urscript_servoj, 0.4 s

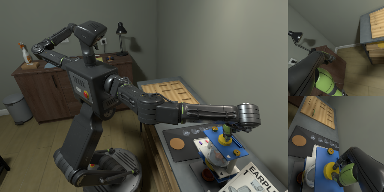R joints 58 118 -68 58 142 -85 -87, 162 -711 289, 3 -8 -100, 88 47 -1, 0, tips 13 35 123, 17 55 124, 6 43 74, -10 40 66, -21 39 59. L joints 62 115 -35 112 108 -75 7, 311 486 384, 0 0 -100, -100 0 0, 96, tips 15 12 123, 21 -106 124, 4 -106 125, -13 -107 122, -28 -104 102. Torso joints 395. Base. Camera -415 -793 815, 61 57 -55, 67 -74 -3
servoj([1.0191, 2.0613, -1.1941, 1.0199, 2.4761, -1.4792, -1.5263]) # right
rq_move(255) # right
set_thumb([0.013, 0.035, 0.123]) # right
set_index([0.017, 0.055, 0.124]) # right
set_middle([0.006, 0.043, 0.074]) # right
set_ring([-0.010, 0.040, 0.066]) # right
set_little([-0.021, 0.039, 0.059]) # right
servoj([1.0755, 1.9989, -0.6093, 1.9480, 1.8900, -1.3080, 0.1184]) # left
rq_move(0) # left
set_thumb([0.015, 0.012, 0.123]) # left
set_index([0.021, -0.106, 0.124]) # left
set_middle([0.004, -0.106, 0.125]) # left
set_ring([-0.013, -0.107, 0.122]) # left
set_little([-0.028, -0.104, 0.102]) # left
set_torso([0.395])
set_base([0.000, 0.000, 0.0000])

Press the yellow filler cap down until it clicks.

servoj([1.0218, 2.0573, -1.1906, 1.0120, 2.4694, -1.4883, -1.5252]) # right
rq_move(232) # right
set_thumb([0.017, 0.030, 0.125]) # right
set_index([0.014, 0.065, 0.127]) # right
servoj([1.0769, 2.0012, -0.6075, 1.9489, 1.8923, -1.3099, 0.1186]) # left
set_base([0.000, 0.000, 0.0013])
